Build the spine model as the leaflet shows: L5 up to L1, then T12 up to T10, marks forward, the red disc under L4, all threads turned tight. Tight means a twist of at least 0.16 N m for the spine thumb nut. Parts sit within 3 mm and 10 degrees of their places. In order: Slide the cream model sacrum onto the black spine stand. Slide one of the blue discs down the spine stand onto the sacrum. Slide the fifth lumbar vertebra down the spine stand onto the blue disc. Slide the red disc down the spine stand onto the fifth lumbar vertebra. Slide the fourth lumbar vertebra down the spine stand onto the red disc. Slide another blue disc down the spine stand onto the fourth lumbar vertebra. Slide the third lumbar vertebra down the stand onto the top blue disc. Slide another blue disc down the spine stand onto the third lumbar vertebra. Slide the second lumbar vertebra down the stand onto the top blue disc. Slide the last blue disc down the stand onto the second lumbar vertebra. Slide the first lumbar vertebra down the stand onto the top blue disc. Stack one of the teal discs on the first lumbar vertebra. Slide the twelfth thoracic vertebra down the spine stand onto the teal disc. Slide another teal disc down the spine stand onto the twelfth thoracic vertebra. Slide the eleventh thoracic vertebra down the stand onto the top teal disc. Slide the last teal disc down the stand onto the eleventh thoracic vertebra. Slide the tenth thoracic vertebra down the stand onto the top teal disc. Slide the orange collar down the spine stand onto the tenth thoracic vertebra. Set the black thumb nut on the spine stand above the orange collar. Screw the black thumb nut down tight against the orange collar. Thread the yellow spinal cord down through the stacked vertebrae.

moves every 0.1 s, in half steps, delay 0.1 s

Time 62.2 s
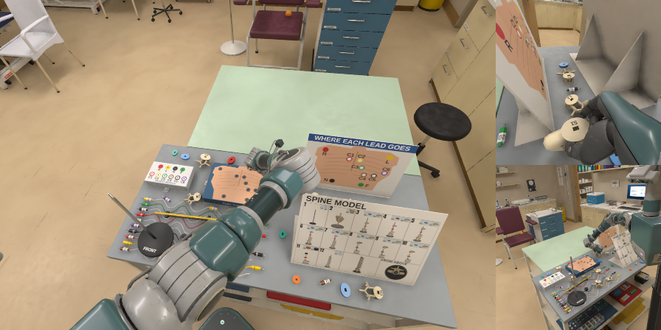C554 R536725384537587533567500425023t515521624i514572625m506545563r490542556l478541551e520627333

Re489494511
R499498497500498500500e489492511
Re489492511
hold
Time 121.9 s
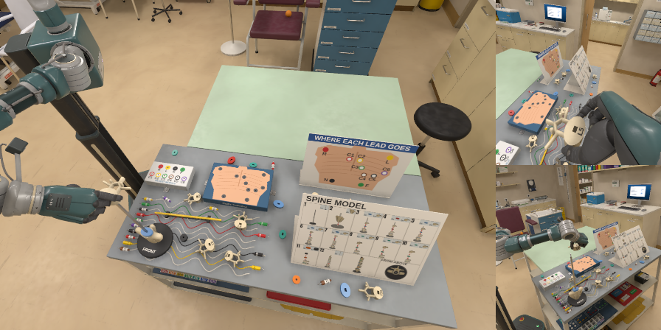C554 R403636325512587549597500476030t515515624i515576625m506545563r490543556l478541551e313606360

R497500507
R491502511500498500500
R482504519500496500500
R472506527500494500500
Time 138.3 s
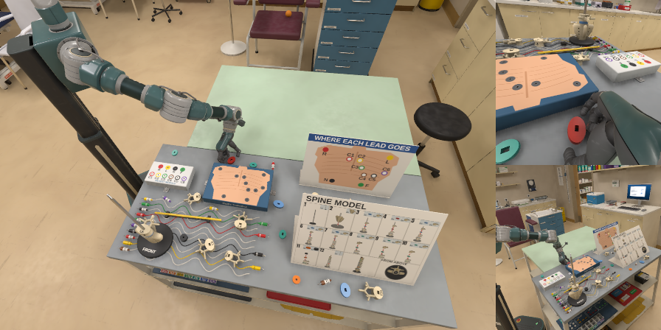C554 R468742427531587461421500438037t517510613i515582613m506544575r490540566l479539560e426649423

R498512495t500505495i501496496
R498512495t499505497i500495498
R498512495t499505499i500496500
Rt499505500i500495501
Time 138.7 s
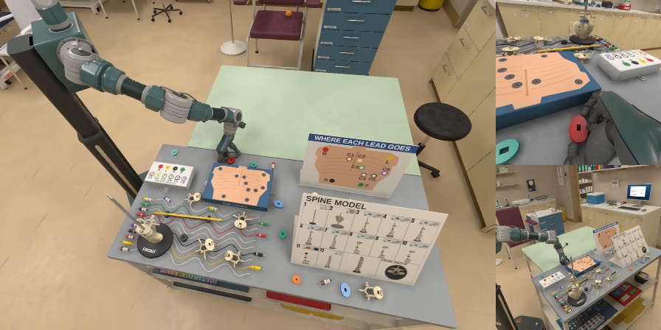C554 R468743426531586460421500439028t517517607i516576607m506544574r490540566l479539560e426651424

Rt499503500i500495501
Ri500499500
Rt499505499i500497499m500500498r500501499l500500498
Rt499508499i501494499m500500497r500500497
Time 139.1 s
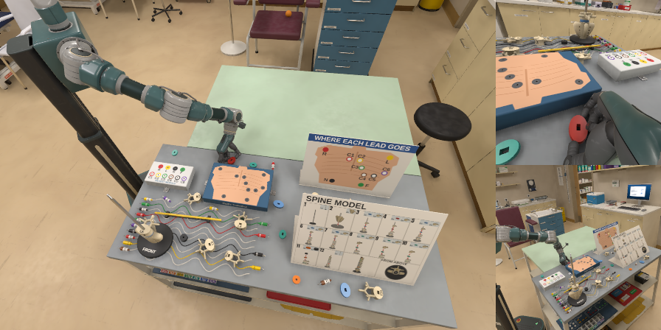C554 R468743426531587460421500438026t518518606i517574607m506544574r490540566l479539560e426651424

Rt499508499i501493499m500500497l501500497
Rt499508499i501493499m500500497r500500497
R496506499m500500497r500500497l501501498
R496500499m500500497r500500497l501500498
R496492499m500500497r500500497l500500498
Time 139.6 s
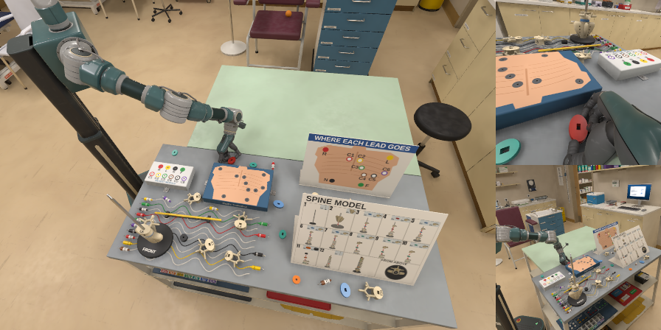C554 R468744426531587461421500438025t518519606i517573606m506544570r490540562l479540556e426651424

R496486499
R496482500500500500500t500508498i501492498m500500497r500501497l500500498
R497484501
R497492501m500500497l500501498
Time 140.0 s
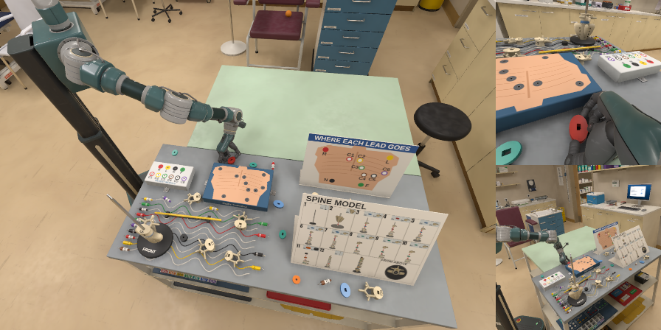C554 R468742426531587461421500438024t516520606i517574607m506544566r491540559l479540554e426649423

Rt501506499i501493498m500501498r499501499
Rt500504499i500496499m500501498
R497498501t500503499m500501500r499502500l500501500
Rm500500501
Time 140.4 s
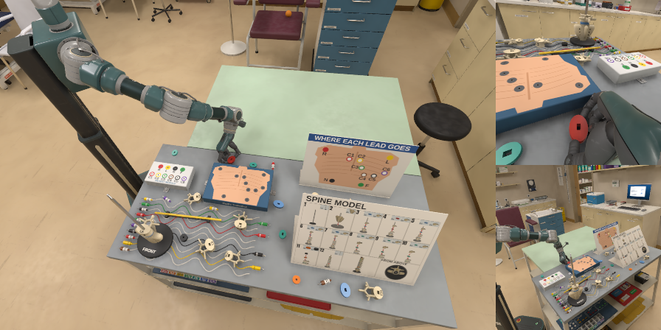C554 R468741426531587461421500438025t517520606i516574607m506545563r490541557l478541552e426649422

R496496500t501504499
R494496498t501505499i501494498
Rt501506499i501493498m500500499r500500499l500500499
Rt500507499
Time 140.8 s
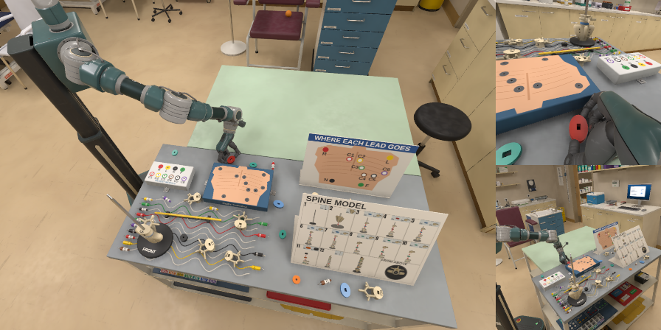C554 R468741426531587461421500438025t517520606i516574607m506545564r490543557l478541552e426649422

Rt500508498i501492497
Rt500506499i501494498r500501499
R497496501t500503499i500496499r500501500
R497490501m500500501r500500501
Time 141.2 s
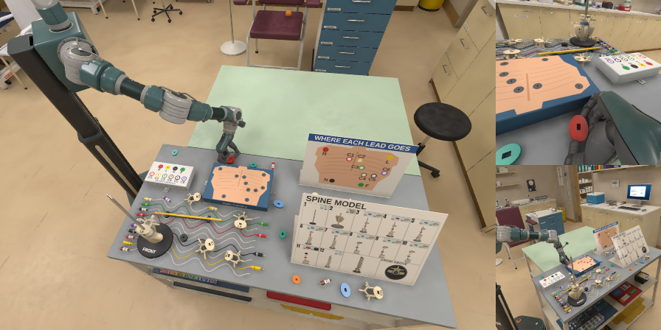C554 R468741426531587461421500438025t517520607i516574607m506545563r490543556l478542551e426649422

R497480501t501505499i501495499
R496470500i501494498m500501500r500500499
R491460505503504499500t501506499i501493498m500500499r500500499
R482454519504512500500t500507499i501492498m500500499
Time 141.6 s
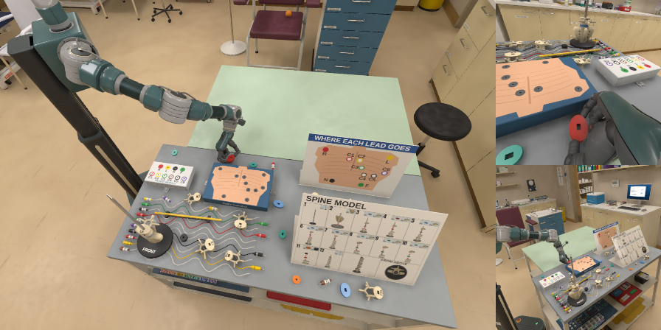C554 R468737426531587461421500438025t517520607i517574607m506545564r490543556l478542551e426647420

R472448532509522499500t500508498i501492497e504470484
R459448548512532498500t501507499i501493498
R450446560514542497500t501508498i501492497
R437450572516552498500
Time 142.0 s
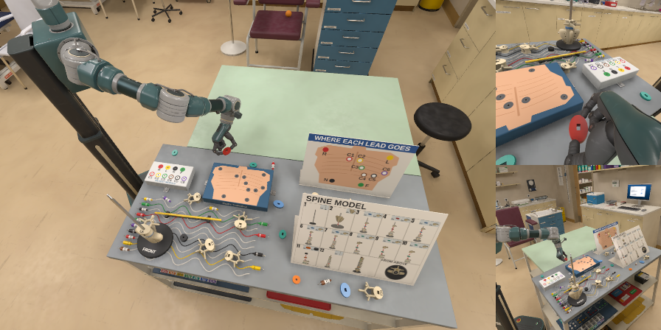C554 R462728431526589462414504450025t517520607i516574607m506545563r490543556l478541551e427641416

R432450574517560496500
R432446567514566497500
R439438555511570500500
R449428542507572505500
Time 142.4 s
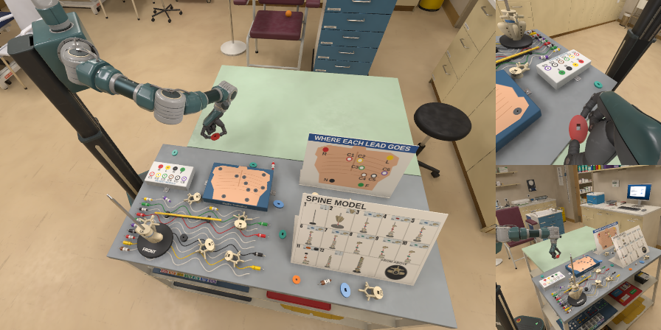C554 R449718446514592463401510488025t517520607i516574607m506545563r490543556l478541551e425638411

R461420534503572508500
R477414532500574511500
R488412534500574515500
R501416546501574518500
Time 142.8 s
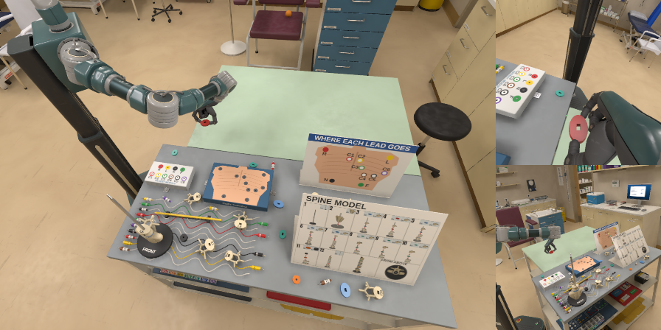C554 R440702453492593464408507538025t517520607i516574607m506545563r490543556l478541551e422634404

R508422561504574517500
R514430577504572512500e500480496
R515432586504570510500
R512428587505562509500
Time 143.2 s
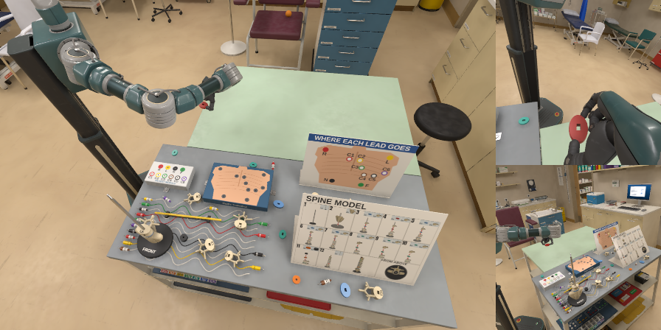C554 R441686466466591477438497579025t517520607i516574607m506545563r490543556l478541551e422631401

R508422581503552508500
R502412574500542504500
R497400566499532504500t501507499
R488388556496520505500t501505499i501495498
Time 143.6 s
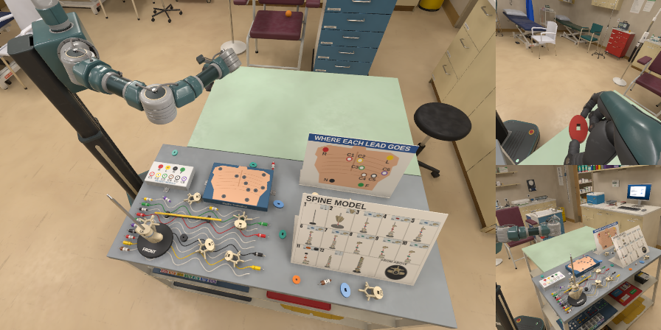C554 R443670483456589493473494596025t517520607i516574607m506545563r490543556l478541551e422627402

R486384546496510505500t500503500i500497499
R482388540494504504500m500500501r500500501l501500501
R483398532494502504500m500500502
R485414526495500502500r500500501
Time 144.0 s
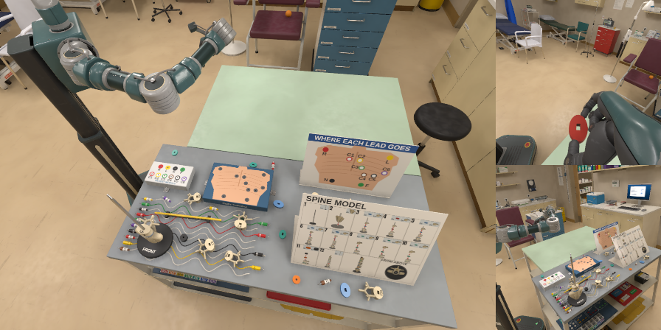C554 R441648493452588495482496598025t517519607i516574607m506545563r490543556l478541551e425620407

R487432521497500503500
R490452515497500503500t501504499i500496499l500500501
R492470510t501505499i500495499
R496486505t501506498m500500499l500500499
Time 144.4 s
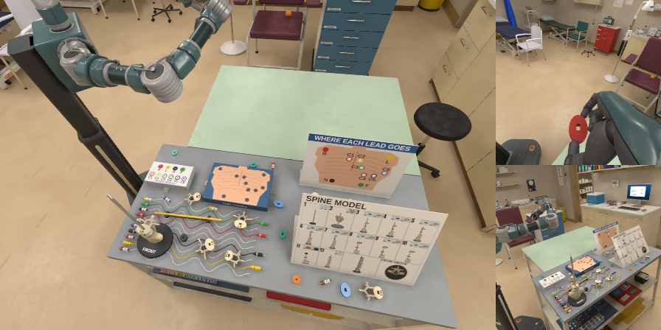C554 R439633497451587492483499598025t517519607i516574607m506545565r490543557l478541552e428614412

Rt501507498i501494498r500500499
Rt500505499i500495498m500500498
Rt500503500i500496499m500500499
Rt500504500m500500501l501500501
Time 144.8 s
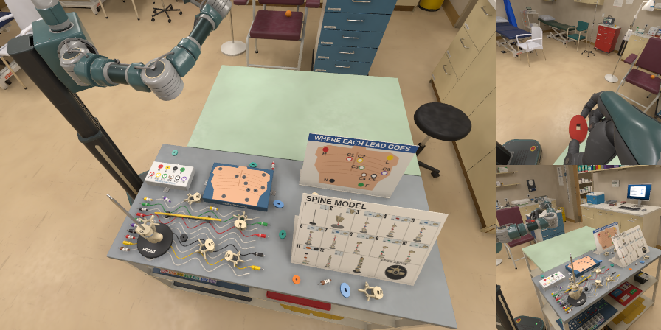C554 R439631498450586492483499599025t517519607i516574607m506545563r490543557l478541551e428613413

Ri501495498m500500501
Rt500504499i500496499
R496500500
Rr500500501
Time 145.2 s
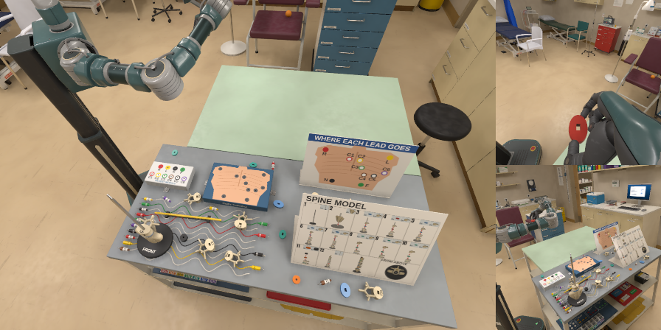C554 R439631498450586492483499599025t517519607i516574607m506545564r490543557l479541552e428613413

hold
Rm500500501
hold
B498499501
B494496503
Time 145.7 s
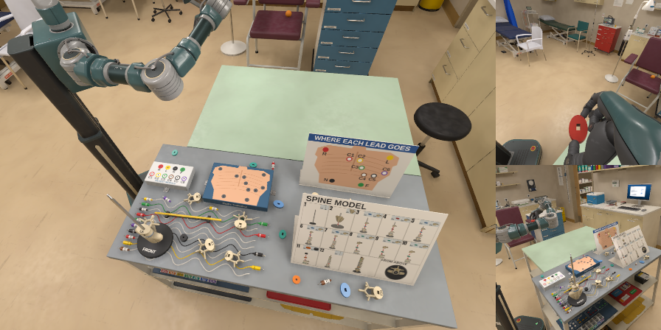C554 R439632498450586492483499598025t517519607i516574607m506545565r490543558l479541552e428614413

B487493506
B481489510
B475485513
B469481516
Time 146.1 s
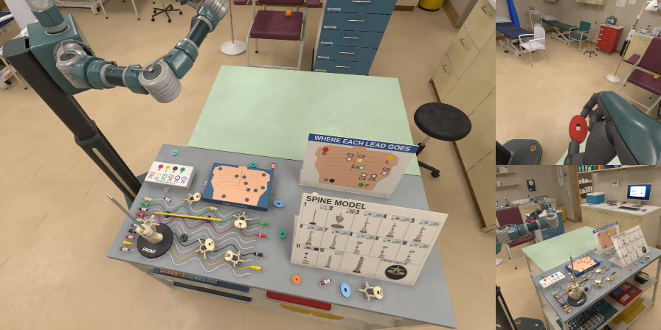C554 R435632495451586491481499598025t517519607i516574607m506545565r490543558l479541552e426614410

R497500501 B464478519
B459475522
B455473524
B450470526
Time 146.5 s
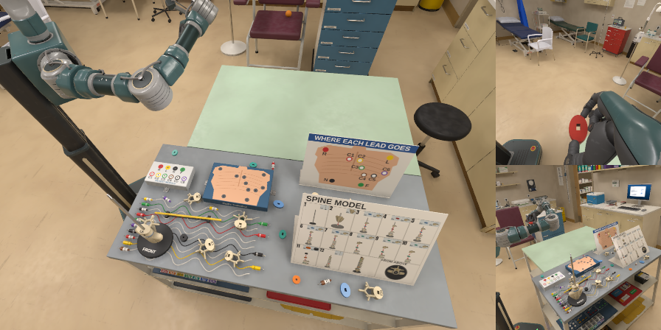C554 R425632486451586488475499597025t517519607i516574607m506545565r490543558l479541552e421614401

B447467528
B443465531
B441463532
B438462533
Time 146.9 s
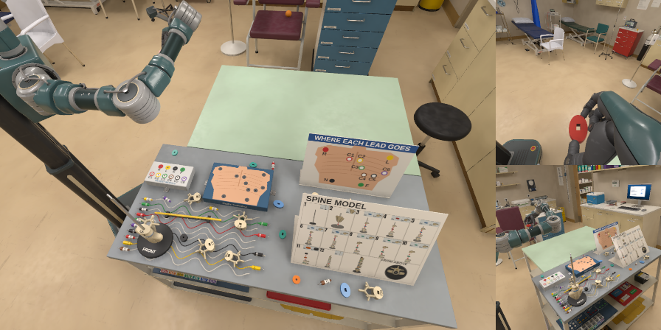C554 R411632472452586484467499595025t517519607i516574607m506545565r490543558l479541552e414614388

B437460534
B435459535
B434459535
B434459535
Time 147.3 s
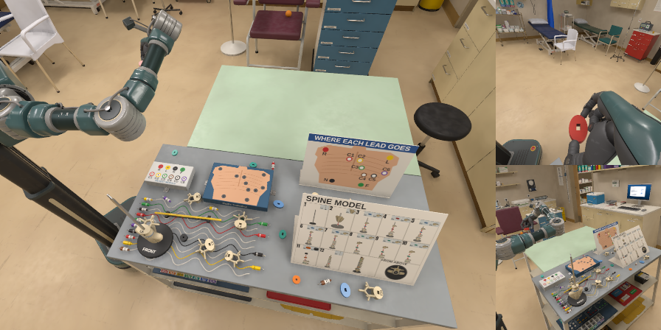C554 R394632452454586479457499590025t517519607i516574607m506545565r490543558l479541552e406614367

B435459535
B436460535
B437461534
B440463532
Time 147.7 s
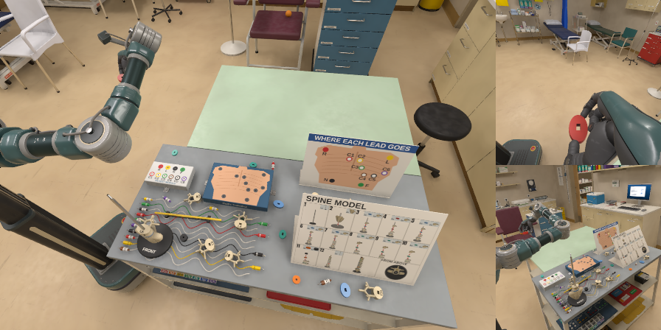C554 R382632434456586475449499586025t517519607i516574607m506545565r490543558l479541552e402614353

B442464531
B445466529
B449468528
B453471525
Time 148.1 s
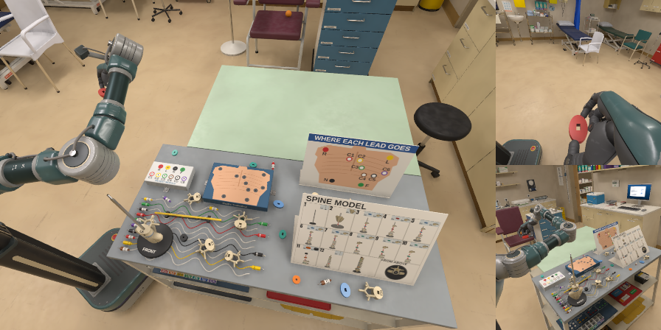C554 R372632416459586471442499582025t517519607i516574607m506545565r490543558l479541552e399614337

B458474523
B462478520
B468481517
B473484514
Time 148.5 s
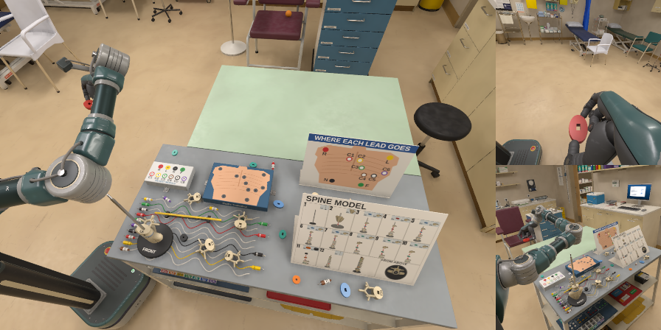C554 R366632403461586469437499578025t517519607i516574607m506545565r490543558l479541552e398614325

B479487511
B484491508
B491495505
B496497503
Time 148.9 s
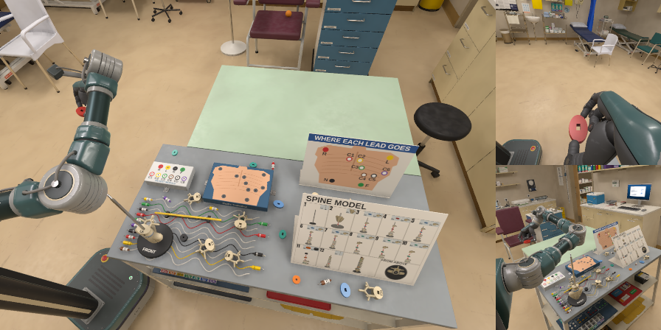C554 R364632396462586468435499576025t517519607i516574607m506545565r490543558l479541552e397614318

B497496503
B494491505
B490483509
B486476512
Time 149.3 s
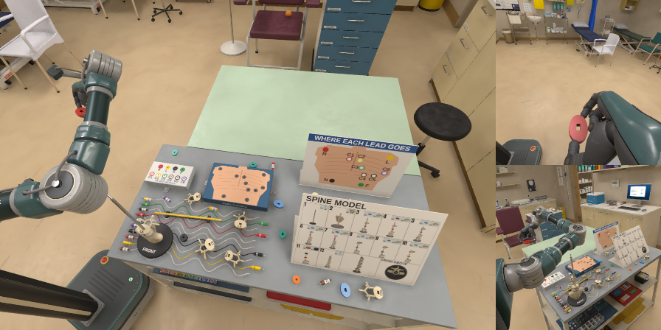C554 R363632395462586467434500575025t517519607i516574607m506545565r490543558l479541552e398614317

B482470516
B478465518
B476460521
B474456523
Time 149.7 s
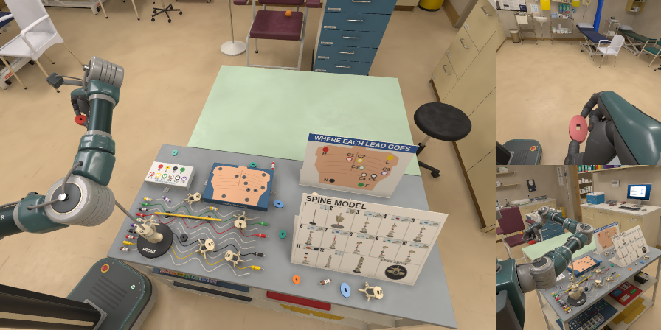C554 R367632385463586465431499572025t517519607i516574607m506545565r490543558l479541552e404614310

B472453526
B470450527
B469447528
B469446529
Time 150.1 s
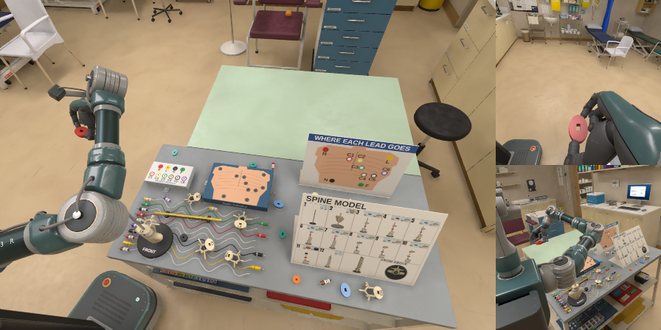C554 R372632373466586463425499567025t517519607i516574607m506545565r490543558l479541552e415614300

B469446529
B469447529
B469448528
B470450527
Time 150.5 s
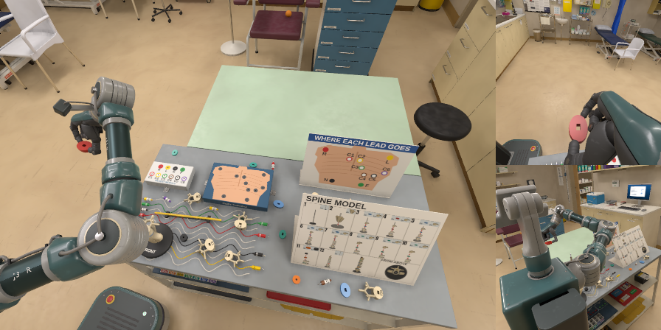C554 R380632359469586460420499560025t517519607i516574607m506545565r490543558l479541552e428614290

B472453525
B475457523
B477461520
B480466518
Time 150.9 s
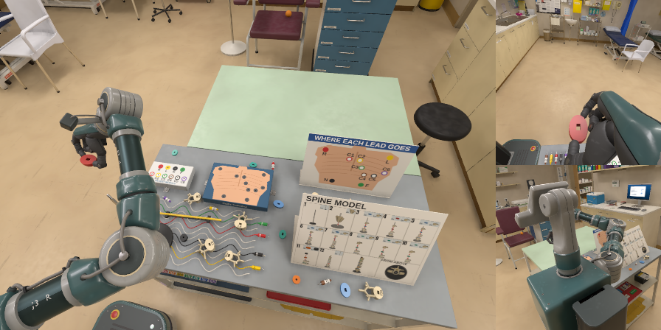C554 R387632347472586458416499555025t517519607i516574607m506545565r490543558l479541552e441614282

B483472515
B487479512
B491485508
B494491505
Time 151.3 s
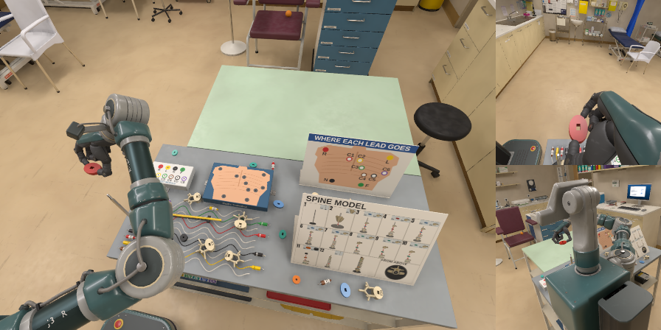C554 R392632341474586457414499551025t517519607i516574607m506545565r490543558l479541552e448614278

hold
hold
hold
hold
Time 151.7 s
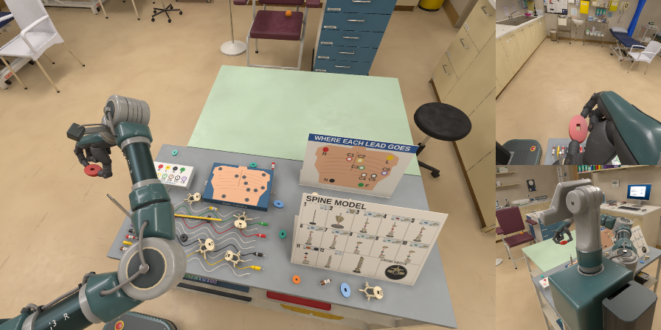C554 R392632340474586457414500551025t517519607i516574607m506545565r490543558l479541552e450614277

hold
R500508496
R499518497
R498528499
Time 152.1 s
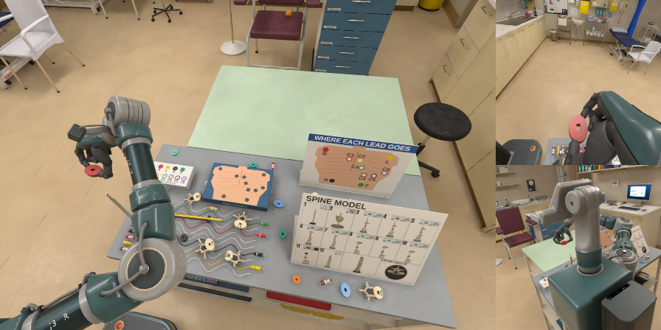C554 R393633340474586457414499551025t517519607i516574607m506545565r490543558l479541552e450614276

R500530500
R501532498
R501532498501498498500
R501530498
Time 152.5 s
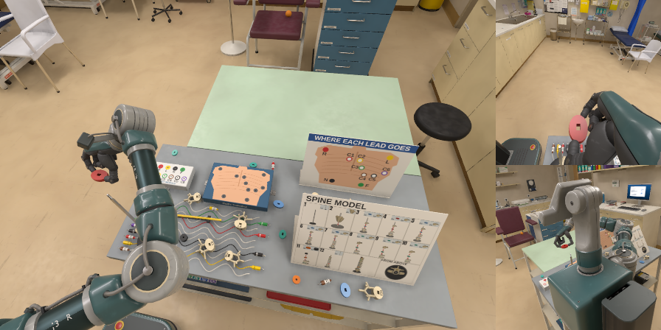C554 R393639340474586457414500550025t517519607i516574607m506545565r490543558l479541552e451616276

R499522497
R499514497
hold
hold
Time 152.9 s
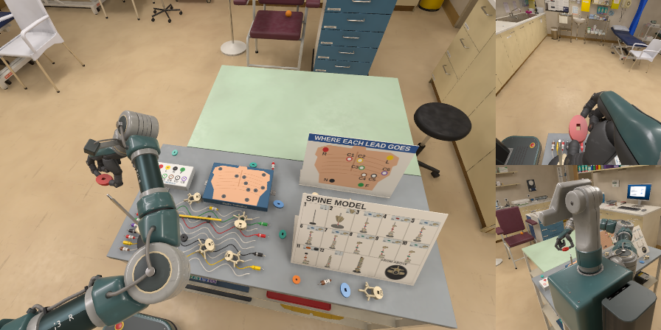C554 R394643340475587457413500550025t517519607i516574607m506545565r490543558l479541552e451618275

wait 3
R496498499
hold
hold
R499498493
R500500485500502500500
R502502475500504500500
R503506467500504500500
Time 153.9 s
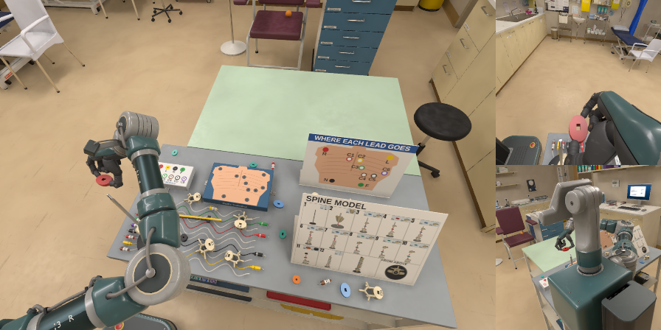C554 R394643339475587457413500550025t517519607i516574607m506545565r490543558l479541552e452618274

R503506467500504500500
R501508470500504500500
R499506480
R500506489
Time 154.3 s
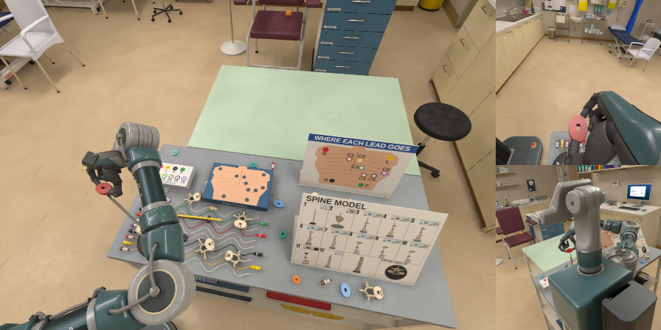C554 R395645333474587458415500553025t517519607i516574607m506545565r490543558l479541552e455619267

hold
hold
hold
hold
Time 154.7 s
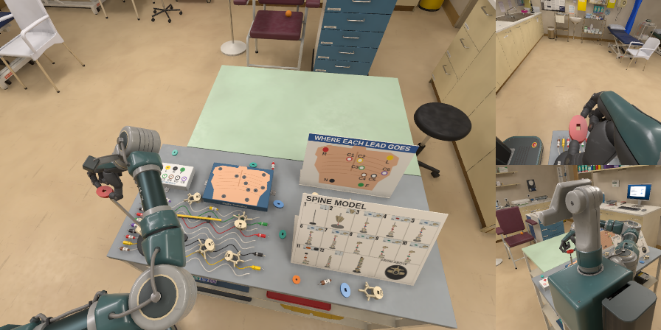C554 R395646332473587458415500553025t517519607i516574607m506545565r490543558l479541552e455619266

R497500497
R497502497
R497506497
R496508499
R496510499
R496510499
